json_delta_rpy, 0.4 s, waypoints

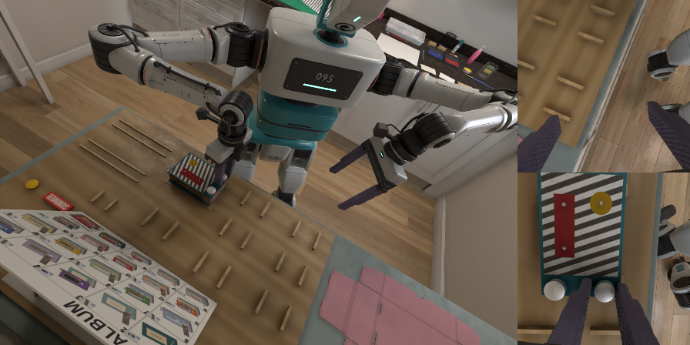R 324 -236 72, 0 0 -100, -79 61 0, 31. L 382 82 163, 0 -34 -94, -100 0 1, 109. Camera 754 -281 684, -59 20 -78, 3 97 23

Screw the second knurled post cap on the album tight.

{"right": {"rotation": {"roll": 0.1, "pitch": 0.0, "yaw": 51.7}}, "left": {"position": {"x": 0.0, "y": 0.2, "z": -0.1}}}
